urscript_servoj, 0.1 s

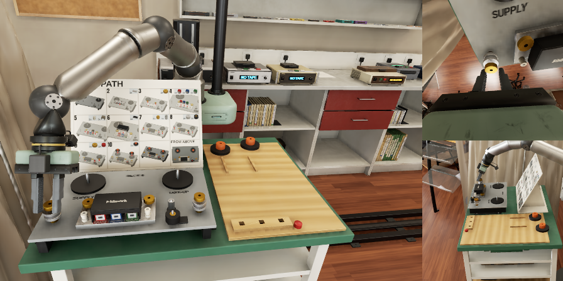R joints 17 62 -29 59 52 46 127, 729 -360 99, 47 -4 -88, 11 99 1, 27. Torso joints 577. Base. Camera 1234 -108 509, -88 17 -45, 16 99 5
servoj([0.3054, 1.0829, -0.5064, 1.0234, 0.9156, 0.7986, 2.2243])
rq_move(192)
set_torso([0.577])
set_base([0.000, 0.000, 0.0000])

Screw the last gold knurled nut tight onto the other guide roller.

servoj([0.2822, 1.0062, -0.4804, 1.1738, 0.9311, 0.7337, 2.1400])
rq_move(194)
set_base([0.000, 0.000, -0.0017])
